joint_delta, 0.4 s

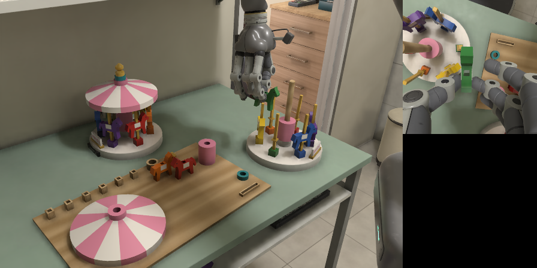R joints 46 38 1 84 -25 86 -141, 452 -395 216, -16 18 -97, 34 93 12, 11, tips 0 -23 176, 30 30 178, 0 10 176, -30 30 178. Torso joints 831. Base. Camera 273 569 635, 29 -82 -50, -94 -34 1

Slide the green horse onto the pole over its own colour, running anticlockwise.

R508507505495495499466489t500511496i500500500m500488495r500500500
